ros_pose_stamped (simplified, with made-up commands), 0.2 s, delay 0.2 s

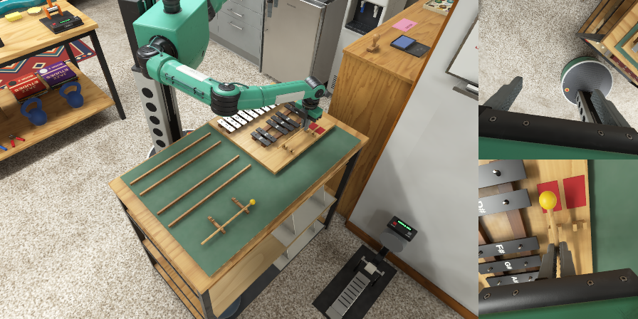R 718 -148 76, -1 0 -100, 89 -45 -1, 6. L 402 398 310, 0 0 -100, 0 -100 0, 110. Base. Camera 788 -1220 1054, -22 62 -76, 94 33 0
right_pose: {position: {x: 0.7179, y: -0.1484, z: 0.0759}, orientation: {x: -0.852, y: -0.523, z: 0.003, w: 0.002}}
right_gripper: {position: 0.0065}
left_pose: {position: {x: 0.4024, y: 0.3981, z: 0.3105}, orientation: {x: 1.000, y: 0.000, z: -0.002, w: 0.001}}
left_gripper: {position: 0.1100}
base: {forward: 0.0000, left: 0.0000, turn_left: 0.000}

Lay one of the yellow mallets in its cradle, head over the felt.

right_pose: {position: {x: 0.7181, y: -0.1472, z: 0.0653}, orientation: {x: -0.852, y: -0.523, z: -0.001, w: 0.000}}
right_gripper: {position: 0.0000}
left_pose: {position: {x: 0.4025, y: 0.3984, z: 0.3103}, orientation: {x: 1.000, y: 0.000, z: -0.002, w: 0.000}}
